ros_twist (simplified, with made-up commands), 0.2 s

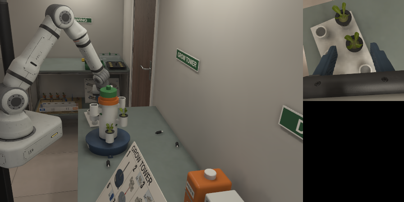R 216 527 934, -21 53 -82, 93 37 0, 57. Base. Camera 899 -809 1509, -26 90 -36, 95 30 6

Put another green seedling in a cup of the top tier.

twist: {linear: {x: -0.018, y: 0.044, z: -0.127}, angular: {x: 0.00, y: 0.00, z: 0.00}}
gripper: {position: 0.056}
cmd_vel: {linear: {x: 0.000, y: 0.000}, angular: {z: 0.00}}
